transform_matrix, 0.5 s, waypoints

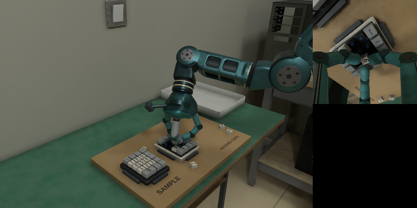R 498 8 907, 0 0 -100, -5 -100 0, 17, tips 0 -18 136, 14 8 137, -14 8 136. Base. Camera 361 683 1350, 27 -86 -43, -95 -30 0
matrix: 0.999 -0.053 0.001 0.498 -0.053 -0.999 -0.003 0.008 0.001 0.003 -1.000 0.907; gripper: 0.017; thumb: 0.000 -0.018 0.136; index: 0.014 0.008 0.137; middle: -0.014 0.008 0.136
base: 0.000 0.000 0.000

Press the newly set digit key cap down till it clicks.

matrix: 0.997 -0.079 -0.002 0.498 -0.079 -0.997 0.006 0.008 -0.002 -0.006 -1.000 0.911; gripper: 0.023; thumb: 0.000 -0.020 0.136; index: 0.017 0.010 0.137; middle: -0.017 0.009 0.136
